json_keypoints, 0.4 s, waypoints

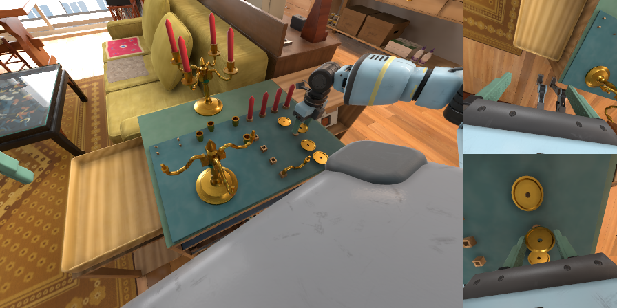R 459 -529 52, 1 1 -100, 2 -100 -1, 54. L 473 225 306, 0 0 -100, 0 -100 0, 110. Base. Head -32 54. Camera 197 -39 533, 50 -31 -81, -53 -85 0
{"right": {"points": [458.4, -529.8, 172.3, 458.4, -491.4, 52.6, 459.8, -565.9, 52.0]}, "left": {"points": [473.3, 224.9, 425.5, 473.0, 159.6, 305.7, 473.2, 289.6, 305.3]}, "base": [0.0, 0.0, 0.000], "head": [-0.560, 0.941]}

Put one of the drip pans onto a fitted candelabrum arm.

{"right": {"points": [458.2, -476.0, 323.9, 458.1, -442.6, 204.2, 459.3, -507.2, 203.6]}, "left": {"points": [473.2, 225.0, 425.5, 473.0, 159.7, 305.7, 473.1, 289.7, 305.3]}}
